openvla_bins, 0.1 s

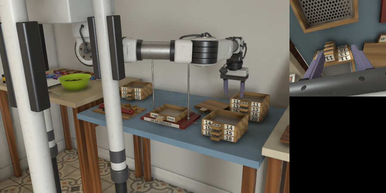R 405 -15 1263, 11 91 40, -81 -15 56, 60. Base. Camera 535, -4 -95 -30

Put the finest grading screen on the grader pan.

141 128 131 128 128 128 140 128 128 128
